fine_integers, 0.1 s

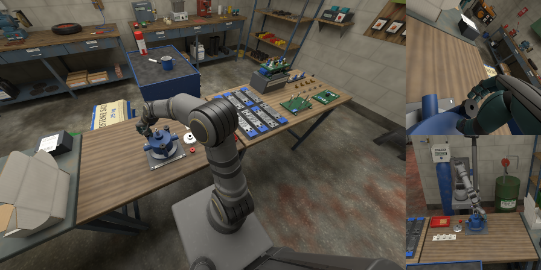R 524 184 128, -1 -3 -100, 77 63 -2, 38, tips 13 14 104, 20 65 106, 6 65 105. Base. Camera 8 125 660, 56 -28 -78, -45 -89 0
52403,18384,12830,13443,28311,-471,3832,1251,1393,10397,2030,6478,10551,564,6493,10526,0,0,0

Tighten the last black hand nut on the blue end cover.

52604,18526,13182,4626,31084,-25,3898,1247,1302,10412,2028,6544,10568,567,6501,10530,-9,-10,-1
